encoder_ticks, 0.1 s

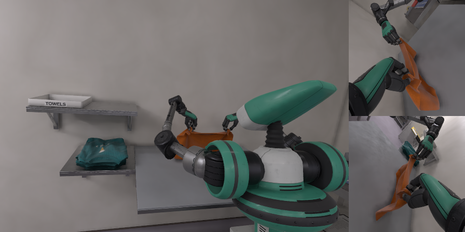R joints 99 30 -48 62 97 -89 -59, 650 -134 1049, 23 10 -97, 4 99 11, 1, tips 17 44 121, 18 60 126, 4 58 125, -13 53 122, -28 55 109. L joints 98 30 -46 62 96 -90 -59, 650 137 1053, 24 -10 -96, -4 99 -11, 1, tips 14 -44 122, 21 -60 126, 3 -59 125, -13 -54 121, -27 -56 109. Torso joints 161. Base. Camera -474 525 1354, 95 -23 -19, -22 -97 9
3175,2384,1499,2749,3155,1036,1380,1,17,44,121,18,60,126,4,58,125,-13,53,122,-28,55,109,3168,2385,1520,2756,3142,1029,1376,1,14,-44,122,21,-60,126,3,-59,125,-13,-54,121,-27,-56,109,161,0,0,2048

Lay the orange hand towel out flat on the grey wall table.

3141,2416,1508,2820,3171,1025,1420,0,19,67,109,19,40,118,4,51,121,-13,54,122,-28,55,109,3133,2416,1528,2828,3156,1020,1419,0,19,-69,109,20,-41,118,4,-50,121,-13,-54,121,-27,-56,109,161,0,0,2048
